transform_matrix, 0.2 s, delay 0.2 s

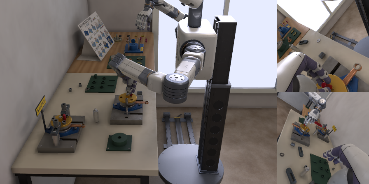R 315 -324 281, 10 29 -95, 33 89 30, 96, tips 15 -12 123, 21 106 124, 4 106 125, -13 107 122, -28 104 102. L 377 236 124, 1 -2 -100, 32 95 -1, 4, tips 14 -36 124, 24 -54 125, 6 -57 125, -10 -42 59, -22 -41 54. Camera 279 1551 842, 4 -88 -48, -100 -4 -1
right matrix: -0.939 0.328 0.103 0.315 0.344 0.894 0.286 -0.324 0.002 0.304 -0.953 0.281; gripper: 0.096; thumb: 0.015 -0.012 0.123; index: 0.021 0.106 0.124; middle: 0.004 0.106 0.125; ring: -0.013 0.107 0.122; little: -0.028 0.104 0.102
left matrix: -0.946 0.322 0.015 0.377 0.322 0.947 -0.017 0.236 -0.019 -0.011 -1.000 0.124; gripper: 0.004; thumb: 0.014 -0.036 0.124; index: 0.024 -0.054 0.125; middle: 0.006 -0.057 0.125; ring: -0.010 -0.042 0.059; little: -0.022 -0.041 0.054

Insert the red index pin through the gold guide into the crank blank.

right matrix: -0.939 0.328 0.103 0.316 0.344 0.894 0.286 -0.324 0.002 0.304 -0.953 0.281
left matrix: -0.946 0.323 0.016 0.377 0.322 0.946 -0.017 0.236 -0.020 -0.011 -1.000 0.115; gripper: 0.000; thumb: 0.015 -0.040 0.122; index: 0.024 -0.053 0.125; middle: 0.006 -0.054 0.124
